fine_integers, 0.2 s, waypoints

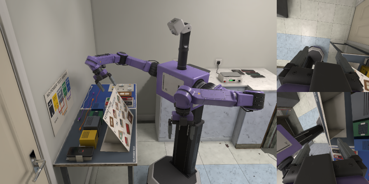R 471 -286 337, -36 34 -87, 63 -60 -50, 94. L 434 361 310, 11 13 -99, 77 -64 0, 94. Base. Camera 1047 844 944, -53 -71 -46, -80 60 0
47058,-28609,33675,-24329,-10436,2842,9400,43413,36062,31031,-27747,-12951,-2398,9400,0,0,0

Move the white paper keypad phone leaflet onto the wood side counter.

46681,-28707,33866,-24346,-10447,2792,9400,43134,36021,31231,-27747,-12953,-2440,9400,4534,162,731
